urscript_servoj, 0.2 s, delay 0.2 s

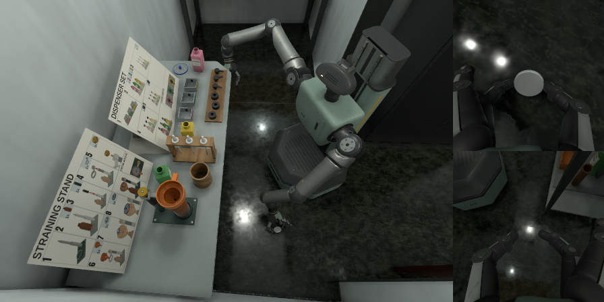R joints 19 107 -41 84 -70 51 89, 336 -580 477, 11 54 -83, 98 -18 1, 34, tips 0 -27 145, 23 102 129, 0 25 147, -23 102 129. L joints 50 13 -124 48 -63 -31 -36, 414 347 23, 1 61 -79, 100 -1 1, 47, tips 0 34 145, 23 -91 138, 0 -31 146, -23 -92 138. Torso joints 227. Base. Camera 765 556 1794, -13 -45 -88, -92 38 -6
servoj([0.3290, 1.8657, -0.7130, 1.4735, -1.2267, 0.8985, 1.5591]) # right
rq_move(187) # right
set_thumb([0.000, -0.027, 0.145]) # right
set_index([0.023, 0.102, 0.129]) # right
set_middle([0.000, 0.025, 0.147]) # right
set_ring([-0.023, 0.102, 0.129]) # right
servoj([0.8808, 0.2269, -2.1639, 0.8445, -1.1076, -0.5453, -0.6211]) # left
rq_move(160) # left
set_thumb([0.000, 0.034, 0.145]) # left
set_index([0.023, -0.091, 0.138]) # left
set_middle([0.000, -0.031, 0.146]) # left
set_ring([-0.023, -0.092, 0.138]) # left
set_torso([0.227])
set_base([0.000, 0.000, 0.0000])

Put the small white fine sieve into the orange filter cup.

set_index([0.023, 0.102, 0.130]) # right
set_middle([0.000, 0.024, 0.147]) # right
set_ring([-0.023, 0.102, 0.130]) # right
servoj([0.8978, 0.2449, -2.1584, 0.8886, -1.1273, -0.5570, -0.6018]) # left
rq_move(189) # left
set_thumb([0.000, 0.030, 0.144]) # left
set_index([0.023, -0.087, 0.140]) # left
set_middle([0.000, -0.025, 0.145]) # left
set_ring([-0.023, -0.093, 0.136]) # left
set_base([0.000, 0.000, -0.0003])
